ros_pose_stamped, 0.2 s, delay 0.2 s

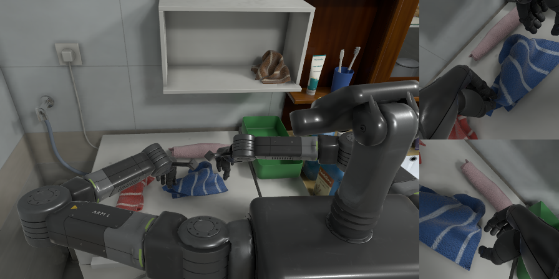R 539 129 46, 5 1 -100, 97 24 5, 29, tips 15 25 125, 21 68 126, 4 69 125, -12 70 122, -28 71 109. L 482 311 52, 4 -1 -100, -99 13 -5, 0, tips 12 -38 125, 22 -50 126, 3 -51 126, -13 -47 122, -28 -49 109. Base. Camera -301 249 786, 81 -7 -58, -6 -100 3
right_pose: {position: {x: 0.5392, y: 0.1287, z: 0.0460}, orientation: {x: 0.614, y: 0.789, z: 0.020, w: 0.016}}
right_gripper: {position: 0.0291}
right_thumb: {thumb_x: 0.0150, thumb_y: 0.0247, thumb_z: 0.1249}
right_index: {index_x: 0.0212, index_y: 0.0683, index_z: 0.1258}
right_middle: {middle_x: 0.0038, middle_y: 0.0693, middle_z: 0.1253}
right_ring: {ring_x: -0.0122, ring_y: 0.0695, ring_z: 0.1220}
right_little: {little_x: -0.0279, little_y: 0.0715, little_z: 0.1093}
left_pose: {position: {x: 0.4825, y: 0.3107, z: 0.0520}, orientation: {x: -0.661, y: 0.750, z: -0.018, w: 0.014}}
left_gripper: {position: 0.0000}
left_thumb: {thumb_x: 0.0121, thumb_y: -0.0383, thumb_z: 0.1250}
left_index: {index_x: 0.0215, index_y: -0.0502, index_z: 0.1256}
left_middle: {middle_x: 0.0027, middle_y: -0.0514, middle_z: 0.1264}
left_ring: {ring_x: -0.0127, ring_y: -0.0470, ring_z: 0.1220}
left_little: {little_x: -0.0278, little_y: -0.0495, little_z: 0.1095}
base: {forward: 0.0000, left: 0.0000, turn_left: 0.000}

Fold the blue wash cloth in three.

right_pose: {position: {x: 0.5254, y: 0.1332, z: 0.0429}, orientation: {x: 0.611, y: 0.791, z: 0.020, w: 0.016}}
right_gripper: {position: 0.0288}
right_thumb: {thumb_x: 0.0152, thumb_y: 0.0246, thumb_z: 0.1248}
right_index: {index_x: 0.0210, index_y: 0.0680, index_z: 0.1258}
right_ring: {ring_x: -0.0121, ring_y: 0.0696, ring_z: 0.1220}
right_little: {little_x: -0.0278, little_y: 0.0717, little_z: 0.1093}
left_pose: {position: {x: 0.4824, y: 0.3108, z: 0.0518}, orientation: {x: -0.661, y: 0.750, z: -0.018, w: 0.014}}
left_thumb: {thumb_x: 0.0170, thumb_y: -0.0639, thumb_z: 0.1145}
left_index: {index_x: 0.0196, index_y: -0.0355, index_z: 0.1197}
left_middle: {middle_x: 0.0042, middle_y: -0.0431, middle_z: 0.1222}
left_little: {little_x: -0.0278, little_y: -0.0494, little_z: 0.1094}
base: {forward: 0.0001, left: 0.0000, turn_left: 0.000}
